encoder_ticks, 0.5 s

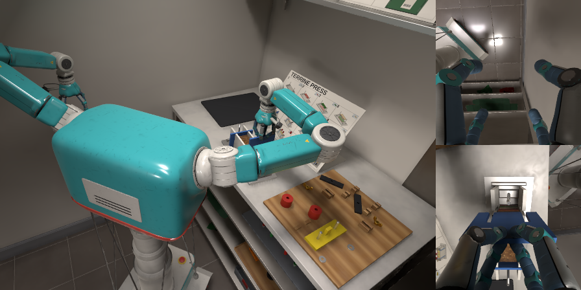R joints 76 77 -56 114 -78 100 147, 406 -322 199, -2 -3 -100, 3 100 -3, 10, tips 0 -12 123, 12 0 123, 0 11 123, -12 0 123. L joints 40 135 -50 127 -59 68 103, 250 505 189, 0 0 -100, -7 100 0, 89, tips 0 51 123, 51 0 123, 0 -51 123, -51 0 123. Torso joints 437. Base. Camera -486 -428 831, 74 25 -62, 36 -93 6
2917,2926,1411,3340,1160,3186,3717,10,0,-12,123,12,0,123,0,11,123,-12,0,123,2505,3582,1480,3491,1375,2820,3224,89,0,51,123,51,0,123,0,-51,123,-51,0,123,437,0,0,2048

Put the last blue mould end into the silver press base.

2902,2921,1405,3334,1159,3176,3716,0,0,-4,118,-3,0,116,2,-3,116,0,0,116,2505,3582,1480,3491,1375,2820,3224,90,0,52,123,52,0,123,0,-52,123,-52,0,123,437,0,0,2048
